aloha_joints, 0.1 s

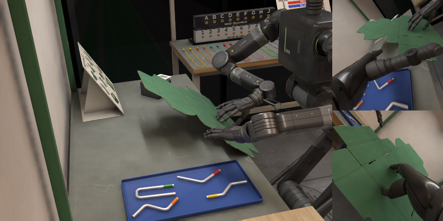R joints 55 17 -111 120 -26 -96 87, 356 31 848, 57 0 -82, 77 35 53, 78, tips 20 31 123, 22 120 118, 3 128 119, -14 121 116, -36 121 88. L joints 52 67 -52 76 123 -66 -72, 488 373 939, 10 -22 -97, -41 88 -25, 96, tips 122 -1 31, 26 -141 100, 4 -152 104, -17 -142 100, -36 -121 88. Torso joints 320. Base. Camera 890 1415 1646, -16 -88 -44, -98 21 -6
[0.910, 1.161, -0.899, 1.325, 2.151, -1.156, -1.260, 1.00, 0.122, -0.001, 0.031, 0.026, -0.141, 0.100, 0.004, -0.152, 0.104, -0.017, -0.142, 0.100, -0.036, -0.121, 0.088, 0.961, 0.301, -1.945, 2.090, -0.446, -1.682, 1.521, 0.81, 0.020, 0.031, 0.123, 0.022, 0.120, 0.118, 0.003, 0.128, 0.119, -0.014, 0.121, 0.116, -0.036, 0.121, 0.088, 0.320, 0.000, 0.000, 0.000]

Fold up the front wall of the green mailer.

[0.911, 1.160, -0.899, 1.323, 2.151, -1.156, -1.260, 1.00, 0.122, -0.001, 0.032, 0.027, -0.144, 0.096, 0.004, -0.152, 0.103, -0.017, -0.142, 0.100, -0.036, -0.121, 0.088, 0.961, 0.301, -1.946, 2.083, -0.450, -1.681, 1.522, 0.80, 0.021, 0.033, 0.123, 0.022, 0.120, 0.118, 0.003, 0.128, 0.120, -0.014, 0.121, 0.117, -0.036, 0.121, 0.088, 0.320, 0.000, 0.000, 0.000]
